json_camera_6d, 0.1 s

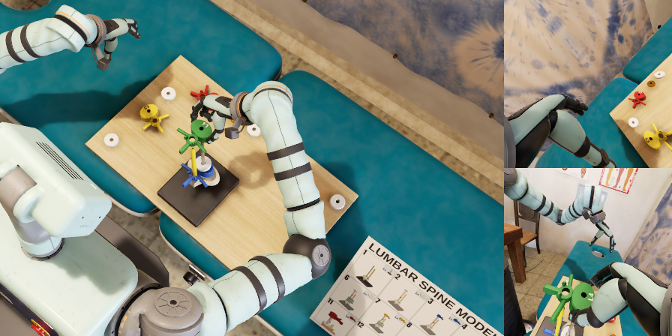R -103 -81 1439, -42 59 69, -59 -75 29, 28, tips 13 11 104, 13 65 105, 5 38 53. L -289 -263 1539, -4 38 92, -62 71 -33, 81, tips 13 10 103, 18 -89 104, 3 -89 105. Camera 2339, 4 -38 -92
{"right": {"position": [-0.103, -0.081, 1.439], "rotation": [-0.687, 0.286, -0.668, -0.593, -0.752, 0.289], "gripper": 0.028, "thumb": [0.013, 0.011, 0.104], "index": [0.013, 0.065, 0.105], "middle": [0.005, 0.038, 0.053]}, "left": {"position": [-0.289, -0.263, 1.539], "rotation": [0.784, 0.585, -0.208, -0.620, 0.714, -0.325], "gripper": 0.081, "thumb": [0.013, 0.010, 0.103], "index": [0.018, -0.089, 0.104], "middle": [0.003, -0.089, 0.105]}}

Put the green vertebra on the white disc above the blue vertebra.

{"right": {"position": [-0.104, -0.079, 1.443], "rotation": [-0.688, 0.287, -0.667, -0.593, -0.751, 0.289], "gripper": 0.012, "thumb": [0.014, 0.023, 0.103], "index": [0.014, 0.054, 0.104], "middle": [0.005, 0.038, 0.053]}, "left": {"position": [-0.289, -0.263, 1.539], "rotation": [0.784, 0.585, -0.208, -0.620, 0.715, -0.325], "gripper": 0.081, "thumb": [0.013, 0.010, 0.103], "index": [0.018, -0.089, 0.104], "middle": [0.003, -0.089, 0.105]}}
